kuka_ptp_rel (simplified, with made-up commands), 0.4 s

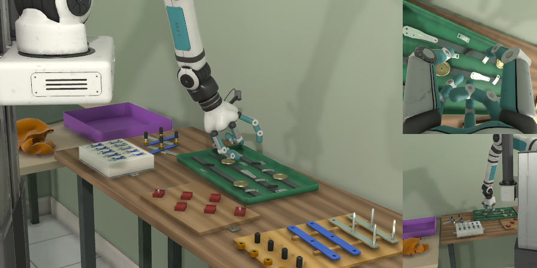R joints -53 63 96 91 -23 61, 495 425 63, 51 3 -86, -17 -98 -14, 52, tips 0 -60 147, 56 -18 146, -12 -17 93, -13 18 147, -21 -7 147. Torso joints 866. Camera 193 -1296 634, 11 95 -29, 99 -11 1

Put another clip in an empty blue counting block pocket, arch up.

PTP_REL {A1 6.91, A2 4.56, A3 -7.69, A4 2.21, A5 1.11, A6 -5.08}
GRIP(51.8)
